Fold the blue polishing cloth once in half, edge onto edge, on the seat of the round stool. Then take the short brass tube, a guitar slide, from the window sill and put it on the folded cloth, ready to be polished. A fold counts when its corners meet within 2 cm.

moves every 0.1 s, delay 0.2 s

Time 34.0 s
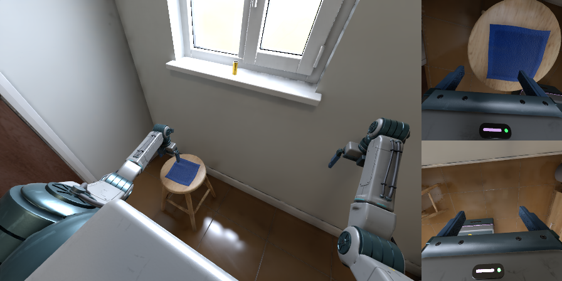C545 R635641344500600500587500450110e594620272 L438698408503600498593496463110e416633321

L501511500500501500460
L502516501500500500460
L502517501
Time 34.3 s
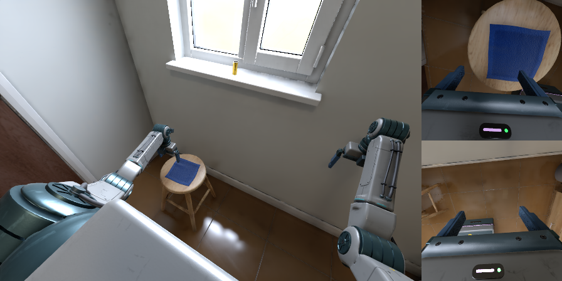C545 R635641345500600500587500450110e594620272 L438699408503600498593496462110e417633321

L502517502501500500460
L501517502501500500460
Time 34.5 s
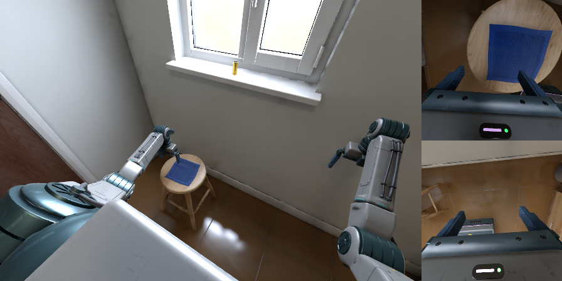C545 R635641344500600500587500450110e594620271 L439702408503600498593496462090e419633321

L502517501500500500462
L502517501
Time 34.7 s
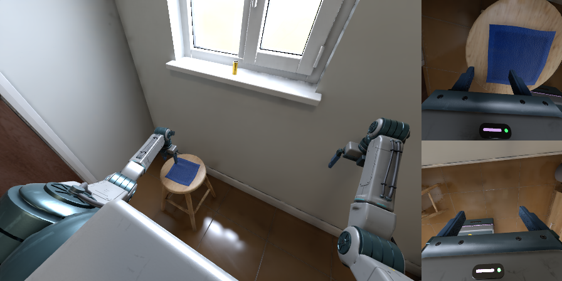C545 R635641344500600500587500450110e594620271 L439705409503600498593496462070e420634322

L502518501
L501517502
